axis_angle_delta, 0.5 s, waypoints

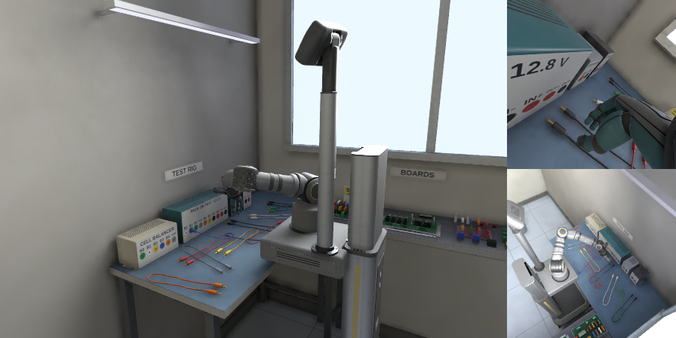R 479 -109 69, 10 4 -99, 8 -100 -3, 20, tips 12 23 105, 17 55 105, 3 55 105. Base. Camera -378 1134 625, 50 -84 -22, -86 -51 -2

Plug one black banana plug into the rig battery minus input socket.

position: 2.5 0.1 -5.8; rotation: -0.25 -0.08 0.96 1.9; thumb: 0.0 0.0 0.0; index: 0.0 0.0 0.0; middle: 0.0 0.0 0.0
base: 0.0 0.0 0.0
